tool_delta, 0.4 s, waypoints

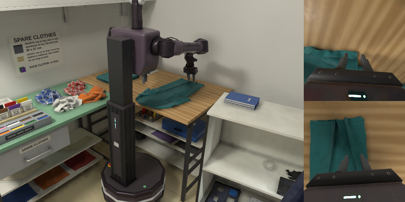R 354 763 2029, 20 95 24, 82 -3 -57, 36. L -45 779 2003, 2 100 3, 34 -3 94, 40. Base. Camera 1661, 1 43 90, 100 -2 0

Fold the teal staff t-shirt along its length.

R500500501500500501500 L495531501500500500500 B471495500
